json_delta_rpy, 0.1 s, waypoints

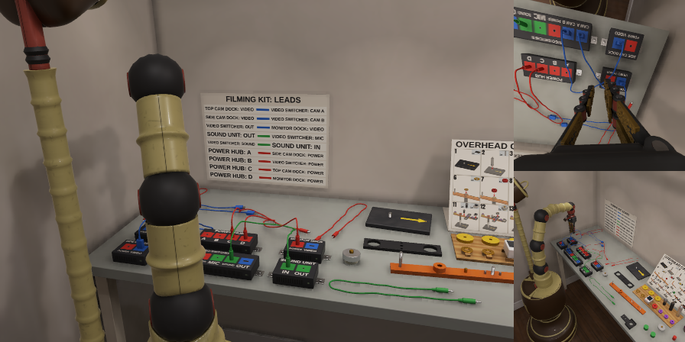R 463 332 1009, 0 2 -100, -34 94 2, 21. Base. Camera -564 -446 1489, 86 40 -33, 41 -91 -4

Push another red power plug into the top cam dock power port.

{"arm": {"position": {"x": 48.8, "y": -78.5, "z": -3.0}, "rotation": {"roll": -0.6, "pitch": -0.5, "yaw": 12.4}}, "base": {"forward": 0.1, "left": 0.7, "turn_left": 0.0}}
